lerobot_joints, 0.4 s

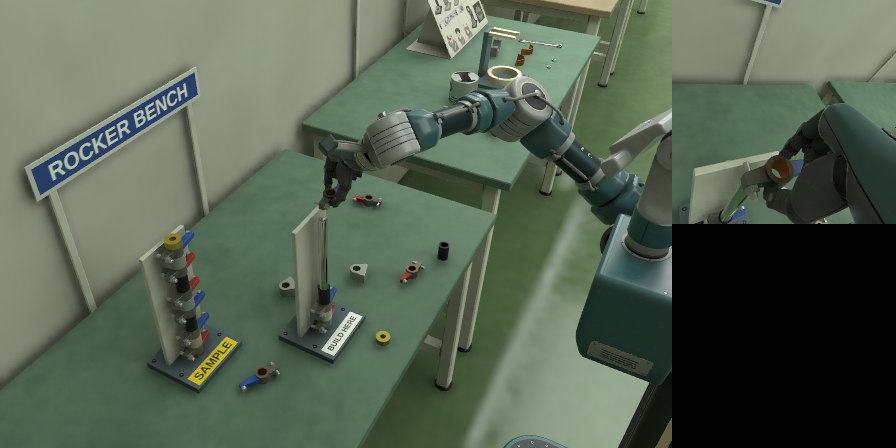R joints 126 -4 -95 66 81 -99 108, 591 139 1115, 22 12 -97, 76 -64 9, 14, tips 16 27 124, 15 67 125, 7 45 63, -10 43 56, -22 41 51. Torso joints 542. Base. Camera 96 978 1825, 39 -67 -63, -87 -50 0
{"j1.pos": 125.7, "j2.pos": -3.7, "j3.pos": -95.3, "j4.pos": 66.2, "j5.pos": 80.8, "j6.pos": -98.7, "j7.pos": 108.2, "grip.pos": 14, "thumb_x.pos": 15.7, "thumb_y.pos": 27.1, "thumb_z.pos": 124.0, "index_x.pos": 14.9, "index_y.pos": 66.6, "index_z.pos": 125.2, "middle_x.pos": 6.8, "middle_y.pos": 45.0, "middle_z.pos": 62.7, "ring_x.pos": -10.0, "ring_y.pos": 43.2, "ring_z.pos": 55.7, "little_x.pos": -21.8, "little_y.pos": 41.3, "little_z.pos": 50.8, "t1.pos": 541.9, "forward.pos": 0.0, "left.pos": 0.0, "turn_left.pos": 0.0}

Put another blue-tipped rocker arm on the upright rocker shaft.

{"j1.pos": 123.3, "j2.pos": -6.1, "j3.pos": -96.1, "j4.pos": 63.7, "j5.pos": 78.9, "j6.pos": -96.9, "j7.pos": 108.4, "grip.pos": 0, "thumb_x.pos": 17.7, "thumb_y.pos": 43.2, "thumb_z.pos": 119.8, "index_x.pos": 17.2, "index_y.pos": 50.9, "index_z.pos": 119.9, "middle_x.pos": 6.8, "middle_y.pos": 45.0, "middle_z.pos": 62.6, "ring_x.pos": -10.1, "ring_y.pos": 43.5, "ring_z.pos": 55.5, "little_x.pos": -21.4, "little_y.pos": 41.3, "little_z.pos": 50.8, "t1.pos": 542.0, "forward.pos": 0.0, "left.pos": -0.1, "turn_left.pos": 0.0}
